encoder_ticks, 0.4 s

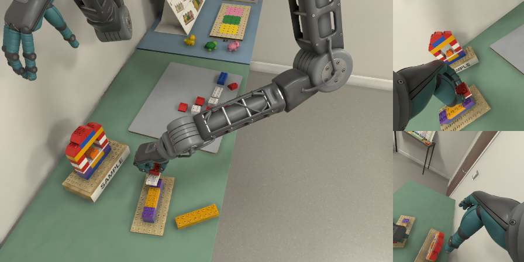R joints 5 -7 -31 142 -24 -115 14, 379 -85 475, 0 0 -100, 100 0 0, 96, tips 15 -12 123, 21 106 124, 4 106 125, -13 107 122. L joints -1 31 -44 99 46 -46 -43, 326 68 106, 2 0 -100, -27 96 -1, 25, tips 14 -26 124, 22 -66 125, 4 -66 125, -10 -43 55. Torso joints 624. Base. Camera 653 391 800, -56 -31 -77, -47 88 0
2106,1968,1692,3664,1780,742,2208,96,15,-12,123,21,106,124,4,106,125,-13,107,122,2037,2398,1547,3177,2568,1525,1556,25,14,-26,124,22,-66,125,4,-66,125,-10,-43,55,624,0,0,2048

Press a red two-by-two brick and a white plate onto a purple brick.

2106,1968,1691,3664,1779,742,2208,96,15,-12,123,21,106,124,4,106,125,-13,107,122,2055,2384,1553,3119,2590,1549,1541,11,17,-65,106,21,-46,118,5,-46,116,-10,-43,55,624,0,0,2048
